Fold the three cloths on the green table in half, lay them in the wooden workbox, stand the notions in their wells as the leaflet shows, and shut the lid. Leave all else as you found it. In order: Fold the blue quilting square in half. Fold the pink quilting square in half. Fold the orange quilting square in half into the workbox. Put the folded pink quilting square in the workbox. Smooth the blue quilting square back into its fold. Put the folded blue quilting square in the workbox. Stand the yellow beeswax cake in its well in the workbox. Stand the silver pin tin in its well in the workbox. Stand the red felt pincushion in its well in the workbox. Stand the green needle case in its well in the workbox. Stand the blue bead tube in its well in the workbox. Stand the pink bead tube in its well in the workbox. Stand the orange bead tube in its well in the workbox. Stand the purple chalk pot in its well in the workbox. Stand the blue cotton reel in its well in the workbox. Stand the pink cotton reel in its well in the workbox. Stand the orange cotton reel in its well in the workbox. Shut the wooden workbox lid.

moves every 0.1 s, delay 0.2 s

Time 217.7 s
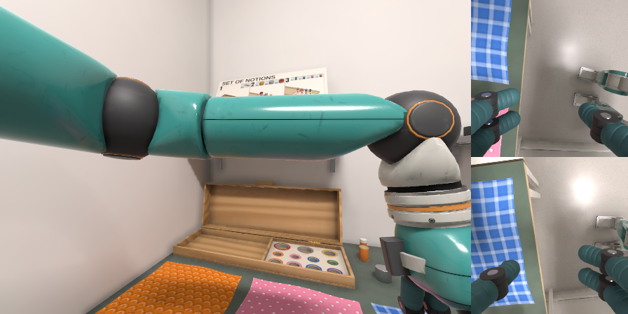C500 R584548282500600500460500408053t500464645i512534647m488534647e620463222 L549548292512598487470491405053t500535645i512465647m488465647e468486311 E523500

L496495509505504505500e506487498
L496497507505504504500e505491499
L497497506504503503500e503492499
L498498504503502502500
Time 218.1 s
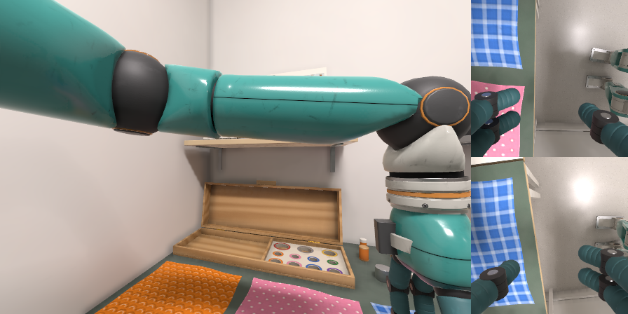C500 R584548282500600500460500408053t500464645i512534647m488534647e620463222 L547546296503600495464497407053t500535645i512465647m488465647e471480310 E523500

L499498503
hold
hold
hold
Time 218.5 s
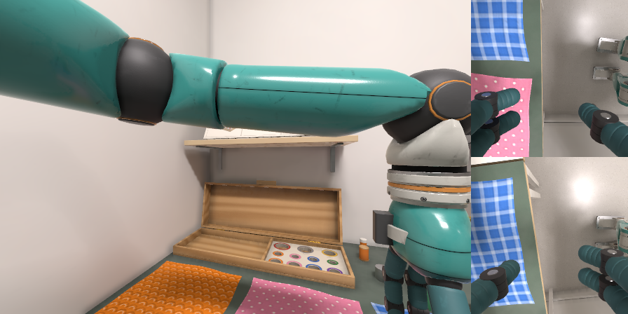C500 R584547282500600500460500408053t500464645i512534647m488534647e620463222 L546545298500600500460500408053t500535645i512465647m488465647e472477310 E523500

B502499500
B510495502
B523489505
L503501502 B536484507
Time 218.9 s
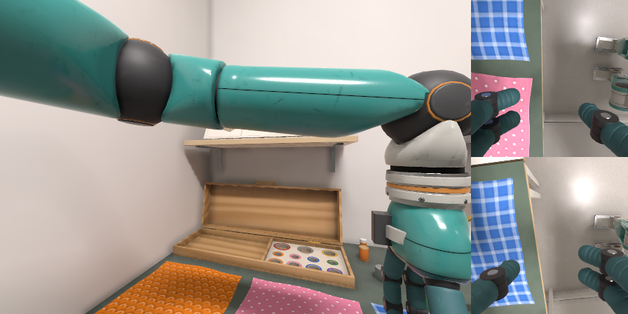C500 R590549280501600500460500408053t500464645i512534647m488534647e627464220 L552546297501600500461500408053t500535645i512465647m488465647e478479308 E523500

B547479509
B553476510
B555475510
B552476510
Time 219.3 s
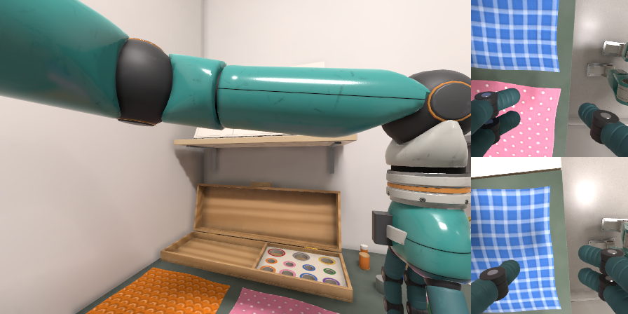C500 R586549285500600500461500408053t500464645i512534647m488534647e621465223 L548547301501600500462500408053t500535645i512465647m488465647e472479310 E523500

B546479509
B537483507
B525488505
B512495503
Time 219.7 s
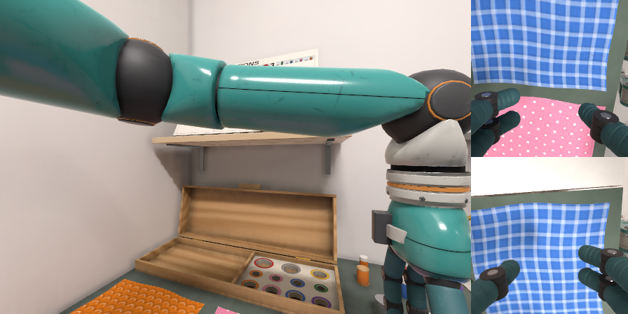C500 R586549284500600500462500408053t500464645i512534647m488534647e622464222 L548547300500600500462500408053t500535645i512465647m488465647e472478309 E523500

hold
hold
hold
hold
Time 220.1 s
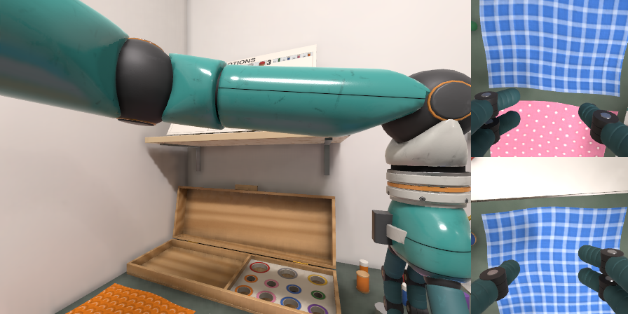C500 R585546280500600500461500408053t500464645i512534647m488534647e622461221 L547544296500600500462500408053t500535645i512465647m488465647e473476307 E523500

L501501501
hold
hold
hold
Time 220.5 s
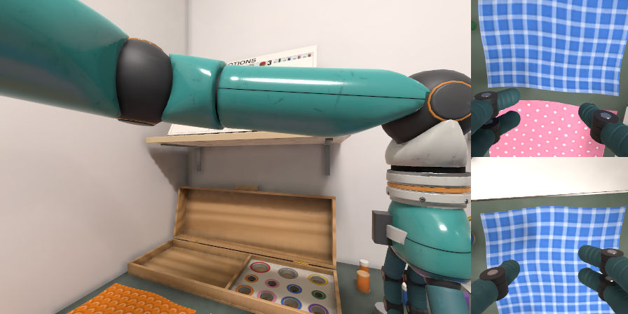C500 R586546280500600500461500408053t500464645i512534647m488534647e623461221 L547544296500600500462500408053t500535645i512465647m488465647e473476307 E523500

hold
hold
E491513
E474541
E453575
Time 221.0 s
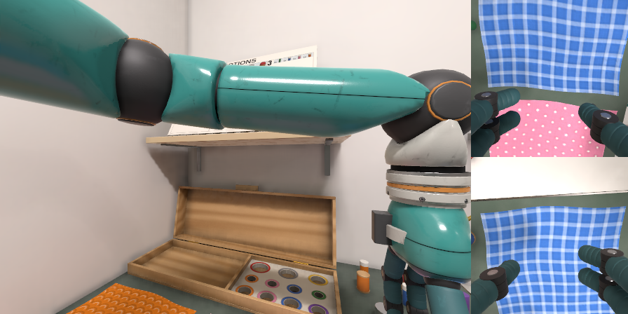C500 R586546280500600500461500408053t500464645i512534647m488534647e623461221 L547544296500600500462500408053t500535645i512465647m488465647e473476307 E523500

E435604
E426619
E427617
E440596
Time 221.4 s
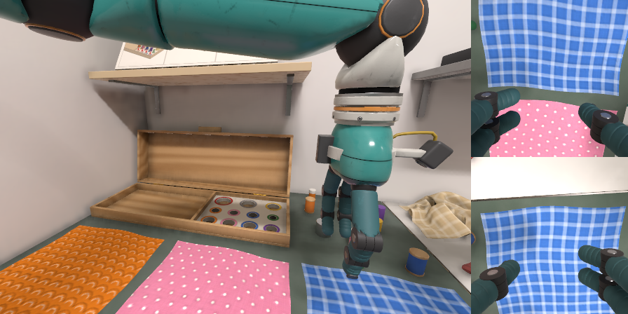C515 R575544294500600500475500403053t500464645i512534647m488534647e620459241 L535542304500600500476500403053t500535645i512465647m488465647e460474304 E512518

E461562
hold
hold
hold
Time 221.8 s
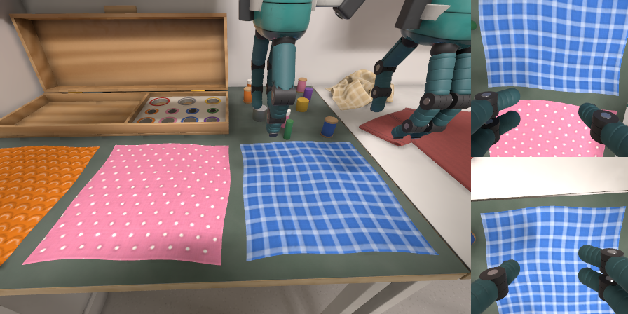C539 R554533311500600500502500400053t500464645i512534647m488534647e612448271 L513531310500600500502500400053t500535645i512465647m488465647e441463291 E498541

hold
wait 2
R500505500 L500506500
R500511499 L500512499
R501516499 L500517499
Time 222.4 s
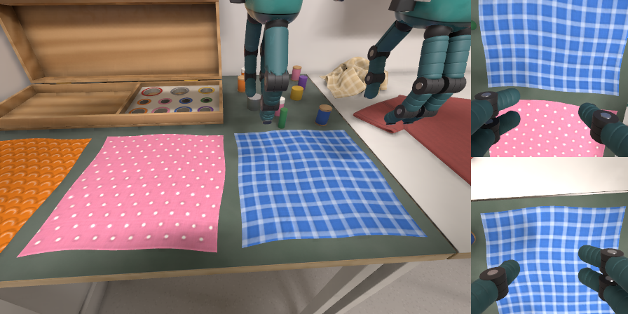C542 R555534319500600500506500400053t500464645i512534647m488534647e615449282 L514531316500600500506500400053t500535645i512465647m488465647e443463293 E497542

R501517499 L501518500
R500520499 L501521499
R500522499 L501524499
R501524499 L501525499
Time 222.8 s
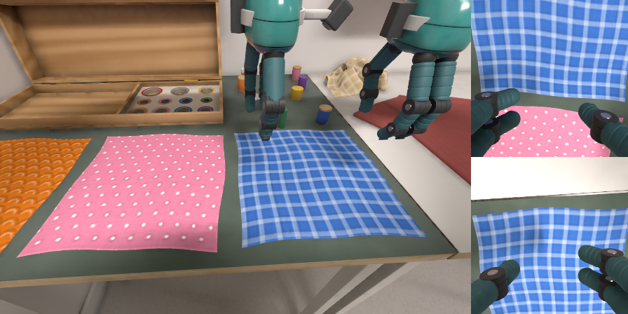C542 R556540318500600500506500400053t500464645i512534647m488534647e615452282 L514539316500600500506500400053t500535645i512465647m488465647e443467293 E497542

R501523499 L500525499
R501523498 L500525499
R501522499 L501525499
R501521499e496509503 L501522499e506510498
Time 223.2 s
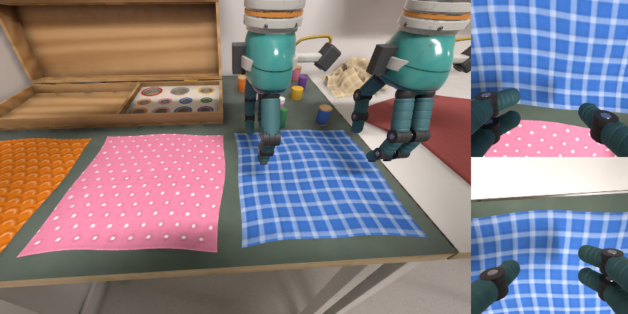C542 R556550318500600500506500400053t500464645i512534647m488534647e613457284 L515549315500600500506500400053t500535645i512465647m488465647e444473293 E497542

R501519499e496507503 L500520499500500501500e506508498
R500515499 L501517500e505508498
R500513499 L500515499
R500507500 L500507500
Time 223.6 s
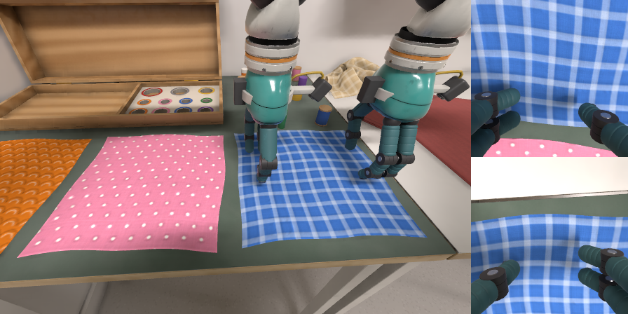C542 R556559317500600500506500400053t500464645i512534647m488534647e612462285 L515559315500600500506500400053t500535645i512465647m488465647e447478292 E497542

hold
L501500500
hold
hold
R500502500 L500501500
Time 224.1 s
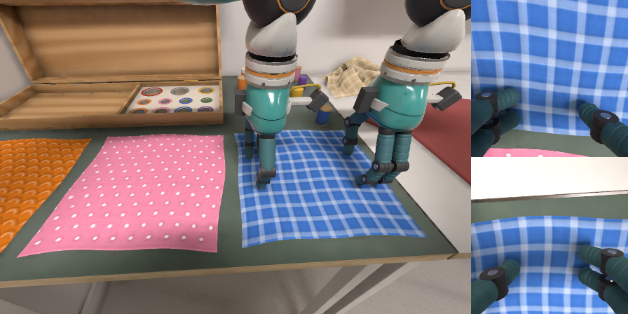C542 R556562317500600500506500400053t500464645i512534647m488534647e611464285 L515562315500600500506500400053t500535645i512465647m488465647e448481291 E497542

R500503500 L500503500
R500504500 L500504500
R500503500 L500503500
hold
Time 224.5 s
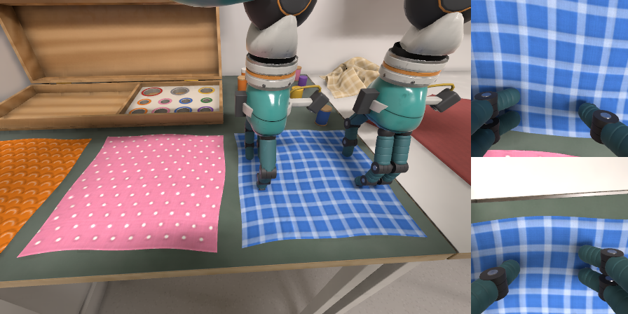C542 R556562317500600500506500400053t500464645i512534647m488534647e611464286 L515562315500600500506500400053t500535645i512465647m488465647e448481291 E497542

L500503500
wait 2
Rt500505500i500495500m500495500 Lt500495500i500505500m500505500
hold
R500502501t500505500i500495500
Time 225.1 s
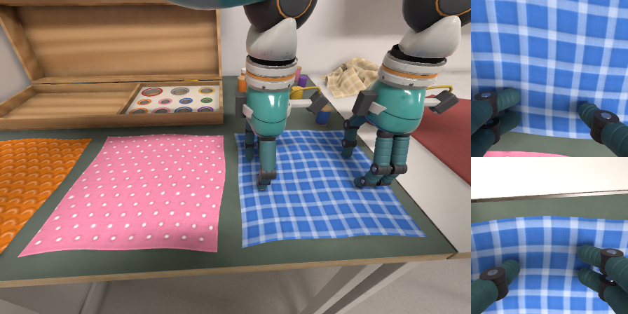C542 R556563317500600500506500400053t500464645i512534647m488534646e611465286 L515562315500600500506500400053t500535645i512466646m488466646e448481291 E497542

Rt500505500i500495500m500495500 Lt500501500i500505500m500505500
Rt500505500i500495500 Lt500501500m500505500
Rt500505500m500495500 Li500500501m500505500
Rt500505500i500494500 Li500499500m500505500
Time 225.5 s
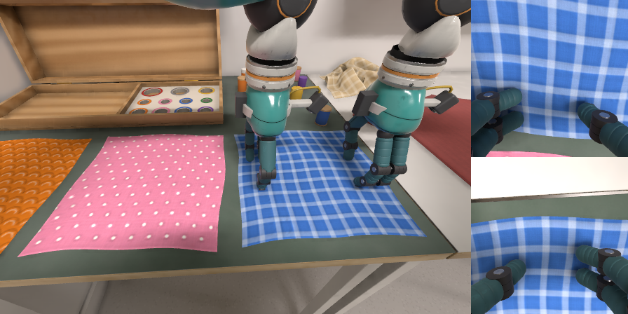C542 R556563317500600499506499400044t500471646i512532647m488532647e611465286 L515562315500600500506500400050t500535645i512468646m488469647e448481291 E497542

Rt500505500m500495500 Lm500505500
Rt500505500i500499500
Rt500505500m500495500 Lt500495499i500504499m500505499
Rt500505500 Lt500484497i500512498m500512497
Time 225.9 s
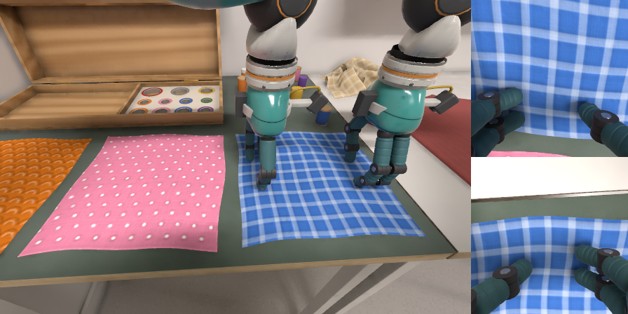C542 R556563317500600499506499400038t500476646i512531647m488530647e611465286 L515562315500600500506500400050t500536645i512468646m488470647e448481291 E497542

Rt500505500m500499500 Lt500475493i500519496m500519495
Rt500505500 Lt500475492i500519495m500522494
Rt500505500 L499502500t500481493i500517495m500518495
Rt500505500m500499500 Lt500488497i500513497m500513497
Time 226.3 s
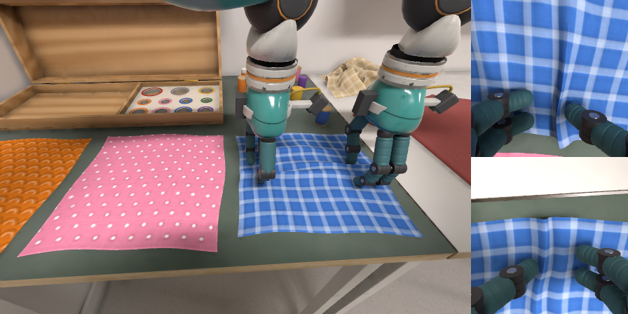C542 R556563317500600499506499400033t500482646i512532647m488531647e611465286 L515563315500600500506500400019t500517641i512481644m488483644e448482291 E497542

Rt500505500 Lt500492498i500510498m500510498
Rt500506500m500499500 Lt500494499i500508499m500508499
Rt500506500 Lt500493499i500508499m500508499
Rt500506500 Lt500493498i500507499m500508498
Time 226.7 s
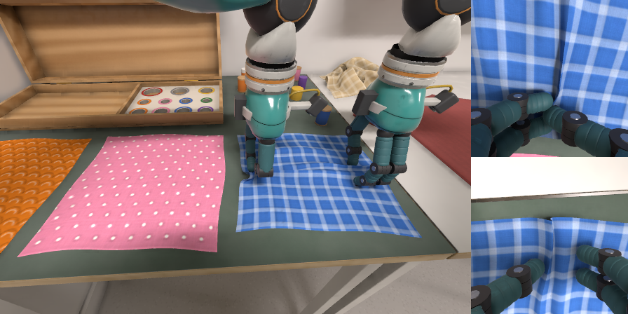C542 R556563317500600499506499400028t500488646i512533647m488532647e611465286 L515563315500600500506500400000t500503637i512495640m488497641e448482291 E497542

Rt500506499i500499499 Lt500492497i500508498m500509497
R501503499t500507499 Lt500492497i500508497m500510496
Rt500506497i500495499m500495499 Lt500491496i500509497m500510496
Rt500514492i500487497m500487497 Lt500490495i500509496
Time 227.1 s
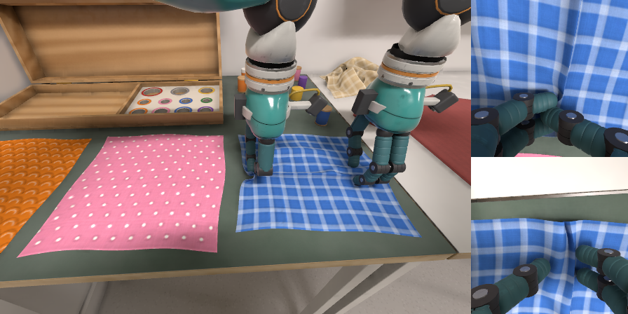C542 R556563317500600500506500400022t500493646i512531647m488533647e611464286 L515563315500600500506500400000t500501638i512499642m488500642e448482291 E497542

Rt500520487i500480495m500480495 Lt500490495i500510496m500510495
Rt500518488i500482495m500480495 Lt500489495m500511495
Rt500512493i500487496m500486496 Li500511495
Rt500509496i500489497m500489497 Lt500488494m500511495
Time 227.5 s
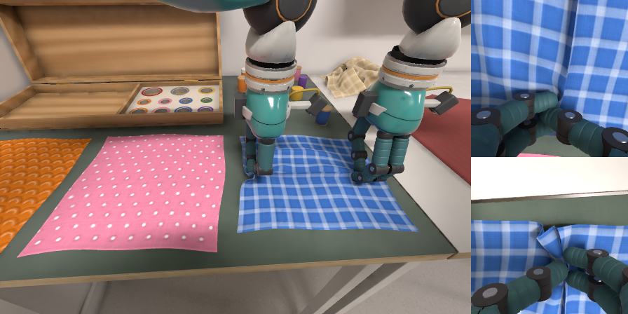C542 R556563317500600500506500400000t500509637i512518644m488519644e611465286 L515563315500600500506500400000t500501639i512499643m488501642e448482291 E497542

Rm500489497 Lt500488493i500511494m500512494
Rt500509495i500488496m500486496 Li500512494
Lt500488493m500513493
Rm500485495
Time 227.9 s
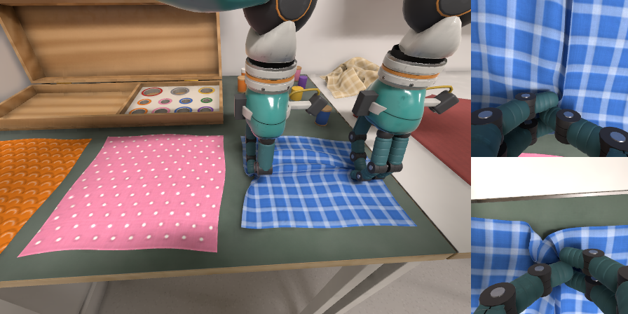C542 R556563317500600500506500400000t500511638i512517644m488520645e611465286 L515563315500600500506500400000t500500640i512499643m488501643e448482291 E497542

Ri500487496 Lt500487493
Rm500485494 Li500512494
Ri500487495
Rm500484494 Lt500487492m500513493
Li500513493
hold
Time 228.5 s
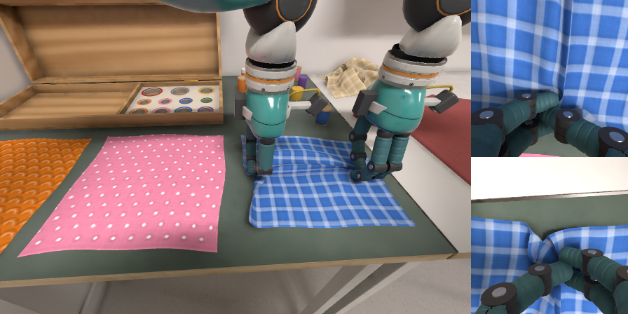C542 R556563317500600500506500400000t500511639i512516645m488519645e611464286 L515563315500600500506500400000t500500641i512500644m488502643e448482291 E497542

Ri500487495
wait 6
R500501499 L500498500
R500498499 L500495500
R500494500 L500492501
R500492500 L500491501t500486492
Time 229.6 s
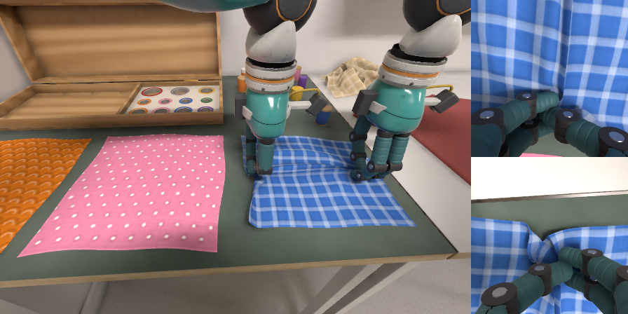C542 R556563317500600500506500400000t500511639i512516645m488519645e611464286 L515563315500600500506500400000t500500641i512500644m488502644e448482291 E497542

R500490500 L501491500
R500491500 L501491499
R500492500 L500492500i500512494
R500494500 L499494500m500514493
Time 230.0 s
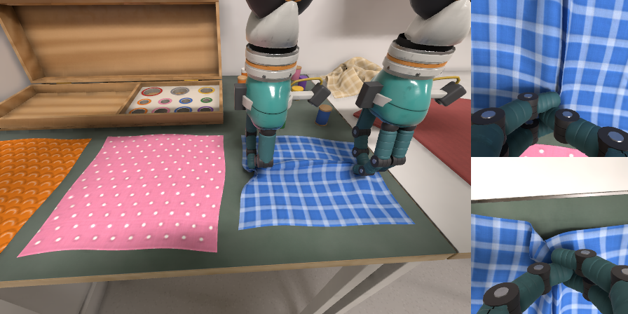C542 R556559317500600500506500400000t500511639i512510642m488518645e612463285 L515559315500600500506500400000t500499641i512501643m488502644e447480291 E497542

L500497500
R500499500
Lt500486491i500513493m500513492
Lt500489494i500510495m500510494
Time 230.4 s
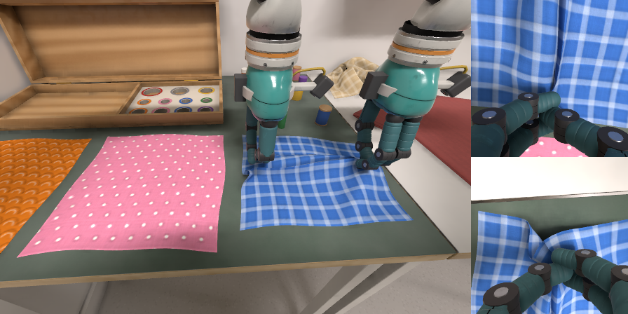C542 R556557317500600500506500400000t500511639i512510642m488518645e613461285 L515556315500600500506500400000t500499641i512501644m488502644e446478292 E497542

Lt500496497i500504498m500504497
R500500500 L500500500t500500499i500501500m500501500
Lt500507501i500494501m500494501
Lt500522504i500479504m500483503
Lt500535504i500465503m500470503
Li500470503m500465503
